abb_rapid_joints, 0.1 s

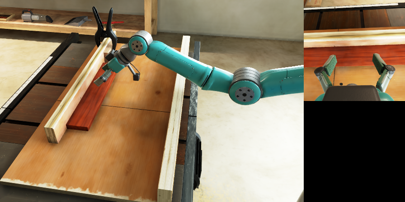R joints -35 61 50 8 -65 -10, 1067 578 1017, 51 51 -69, 71 -71 0, 96. Camera 201 952 1614, 64 -46 -62, -59 -81 0
MoveAbsJ [-35.3,60.8,50.1,7.9,-65.2,-10.1], vmax, fine, tool0;
g_MoveTo 95.9;

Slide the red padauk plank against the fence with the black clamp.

MoveAbsJ [-35.3,57.7,61.3,7.4,-73.3,-9.0], vmax, fine, tool0;
